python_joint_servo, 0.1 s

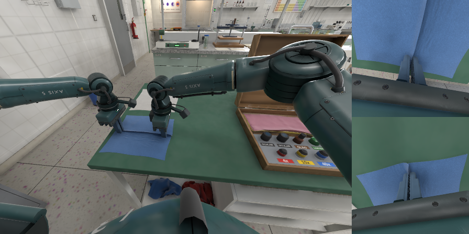R joints 108 -5 -112 78 -67 72 -14, 436 89 813, 0 0 -100, -100 2 0, 2. L joints 108 58 -113 107 -84 80 134, 443 285 813, 1 1 -100, -100 4 -1, 5. Torso joints 245. Base. Head 6 40. Camera 113 8 1183, 76 8 -64, 10 -100 0
right.servo_j([1.879, -0.082, -1.957, 1.357, -1.166, 1.252, -0.240])
right.gripper.move(0.002)
left.servo_j([1.889, 1.016, -1.972, 1.863, -1.459, 1.404, 2.333])
left.gripper.move(0.005)
torso.move(0.245)
base.move(0.000, 0.000, 0.000)
head.move(0.098, 0.700)

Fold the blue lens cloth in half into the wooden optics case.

right.servo_j([1.874, -0.085, -1.959, 1.353, -1.167, 1.253, -0.241])
right.gripper.move(0.000)
left.servo_j([1.886, 1.017, -1.976, 1.863, -1.460, 1.403, 2.332])
left.gripper.move(0.007)
